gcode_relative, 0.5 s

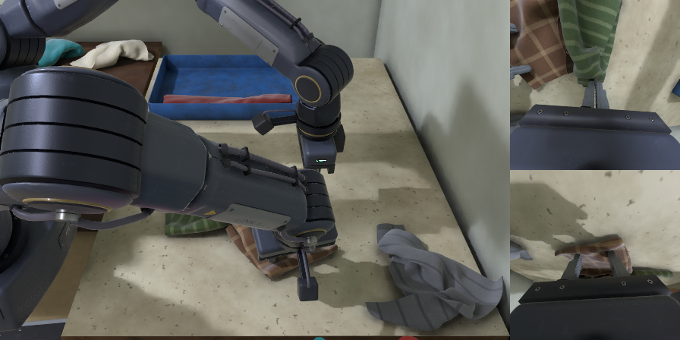R 520 -128 22, 6 52 -85, -99 -8 -12, 50. L 577 0 64, 3 21 -98, 4 98 21, 2. Base. Camera 398 -712 611, 9 80 -59, 99 -11 0

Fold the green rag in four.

T2 G91 G1 X0.5 Y-1.3 Z-8.9 A1.5 B0.2 C0.0 S3.1
